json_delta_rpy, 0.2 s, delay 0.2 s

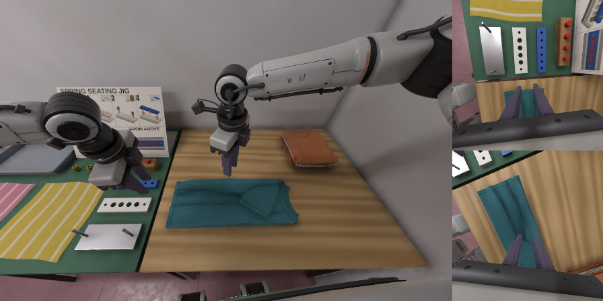R 440 -58 903, 0 0 -100, 82 -57 0, 30. L 417 202 892, 14 0 -99, 99 0 14, 33. Base. Head -7 46. Camera 150 -10 1282, 69 -8 -72, -12 -99 0

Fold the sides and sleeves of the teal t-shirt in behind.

{"right": {"position": {"x": -0.2, "y": -0.4, "z": 0.1}}, "base": {"forward": 0.0, "left": 0.0, "turn_left": 1.8}}
